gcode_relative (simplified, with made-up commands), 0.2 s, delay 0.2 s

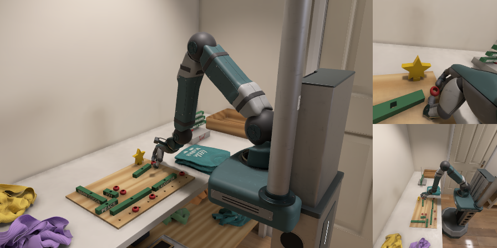R 569 -38 755, 30 36 -88, 77 -64 0, 19, tips 17 23 106, 17 71 107, 6 44 75. Base. Camera -283 837 1371, 57 -75 -33, -80 -61 0

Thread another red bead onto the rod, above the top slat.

G91 G1 X0.0 Y0.0 Z0.0 A0.0 B0.0 C0.0 S12.2
M100 (thumb) 0.0 2.5 0.0
M100 (index) 0.0 -2.5 0.0
